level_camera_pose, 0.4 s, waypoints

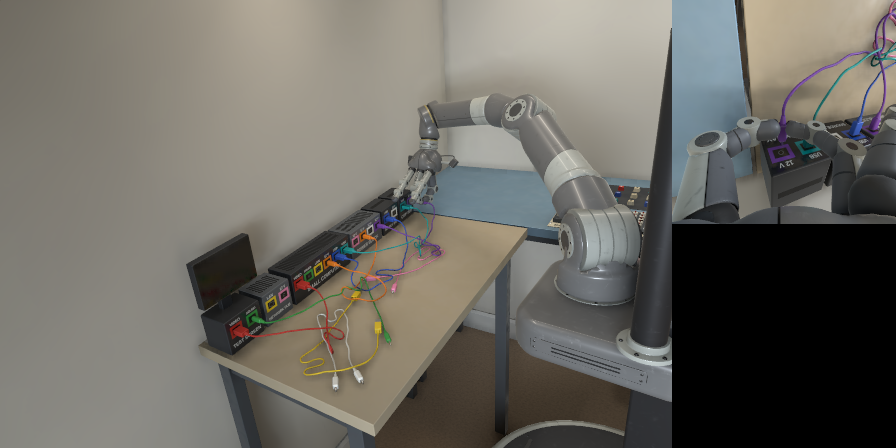R 204 602 1477, -21 93 -29, -55 -36 -75, 5, tips 0 -17 157, 30 126 156, 0 12 159, -30 126 155. Base. Camera 653, -5 40 92, 99 13 0
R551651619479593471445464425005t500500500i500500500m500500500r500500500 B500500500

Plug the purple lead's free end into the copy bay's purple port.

R548650621484593467445464425000t500517490m500474482
